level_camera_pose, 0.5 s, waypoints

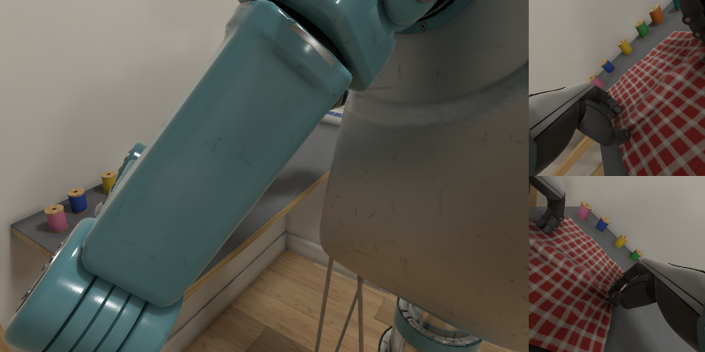R -122 424 699, -1 100 0, -84 -1 55, 0, tips 14 47 123, 21 54 125, 4 43 123. L -235 446 547, -1 100 1, 84 1 -55, 35, tips 15 -22 124, 21 -72 125, 4 -72 125. Base. Camera 461, 1 47 88, 100 -3 0
R470606425499600500416499555000t500500500i500500500m500500500 L441611387499600501584501445035t500500500i500500500m500500500 B500500500

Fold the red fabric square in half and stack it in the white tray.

R469606425t506532481i498477489m502493495 L442612386499600501584501445024t501494500i500506500m500507500
